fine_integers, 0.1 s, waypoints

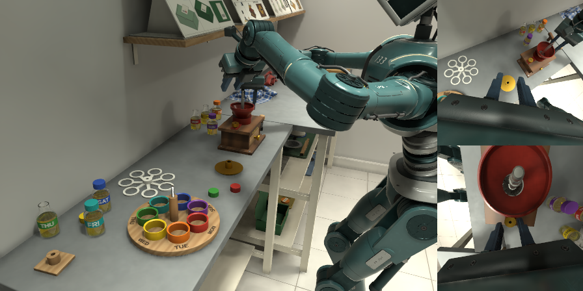R 557 -135 130, -1 6 -100, 96 29 1, 31. L 505 209 299, 49 -43 -76, -67 -75 0, 31. Base. Camera 167 1106 547, 35 -84 -42, -92 -39 1
55721,-13459,12978,-18420,-24906,-678,3106,50525,20870,29887,25536,-9755,9491,3111,0,0,0

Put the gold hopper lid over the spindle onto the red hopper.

56039,-15496,13478,-19255,-22771,-2118,3106,49993,19560,22887,25872,-9293,9496,3111,-12,-20,2
